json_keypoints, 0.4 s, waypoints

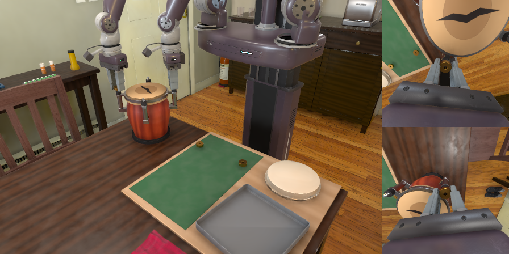R 472 -268 215, 1 0 -100, 23 -97 1, 28. L 309 -139 214, -1 0 -100, -48 -88 0, 28. Base. Camera 893 633 597, -56 -65 -51, -75 66 -3
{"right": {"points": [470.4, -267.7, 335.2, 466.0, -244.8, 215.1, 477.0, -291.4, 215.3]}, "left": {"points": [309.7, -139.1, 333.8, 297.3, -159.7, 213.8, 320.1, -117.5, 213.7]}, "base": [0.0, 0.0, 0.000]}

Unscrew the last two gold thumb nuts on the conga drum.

{"right": {"points": [470.0, -267.0, 336.0, 461.5, -264.2, 215.9, 480.3, -271.0, 216.1]}, "left": {"points": [309.5, -139.2, 333.9, 314.0, -147.7, 213.8, 304.5, -130.1, 213.9]}}
